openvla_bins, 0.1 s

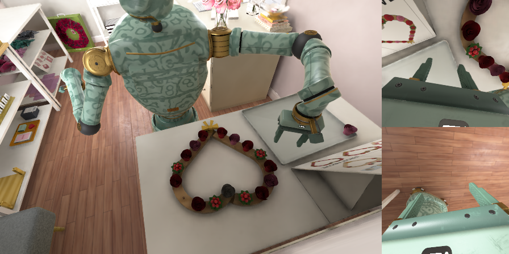R -613 -152 1084, -3 51 86, -51 -75 42, 110. L 333 47 614, 5 63 78, -96 -18 22, 63. Base. Camera 1398, -6 -64 -77

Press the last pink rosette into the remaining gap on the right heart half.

128 128 128 128 128 128 255 146 123 130 128 125 125 145 128 128 128
